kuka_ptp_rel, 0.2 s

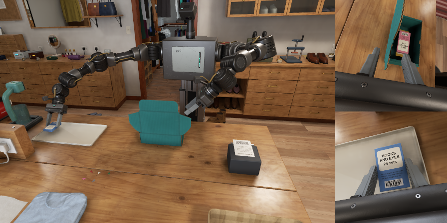R joints 85 58 -111 40 -27 26 -92, 683 -686 49, 67 6 -74, 9 -100 0, 54. L joints 108 27 -114 74 -33 42 -103, 659 98 216, 5 -71 -71, -99 -10 3, 44. Torso joints 746. Base. Camera 1479 243 638, -85 -25 -46, -27 96 -3

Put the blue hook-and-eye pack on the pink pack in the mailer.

R: PTP_REL {A1 5.35, A2 1.69, A3 -1.03, A4 3.99, A5 -4.16, A6 -0.50, A7 -2.00}
R: GRIP(51.5)
L: PTP_REL {A1 -0.05, A2 -0.17, A3 -0.05, A4 -0.27, A5 0.00, A6 0.13, A7 -0.02}
